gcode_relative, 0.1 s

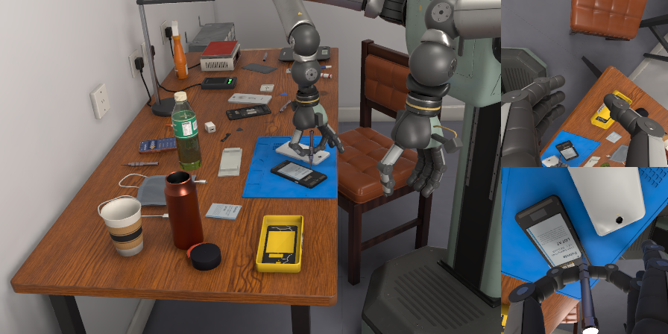R 411 -161 58, 0 7 -100, -100 -3 0, 5, tips 0 -13 129, 23 81 144, 0 10 131, -23 81 144. L 472 291 216, 18 0 -98, 98 -2 18, 52, tips 0 36 145, 23 -34 146, 0 -34 146, -23 -34 146. Base. Camera 1056 971 770, -33 -80 -49, -90 42 -8

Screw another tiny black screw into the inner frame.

T1 G91 G1 X0.8 Y0.9 Z0.0 A0.0 B0.2 C-12.7 S0.0
T2 G91 G1 X0.0 Y0.0 Z0.0 A0.0 B0.0 C0.0 S52.3
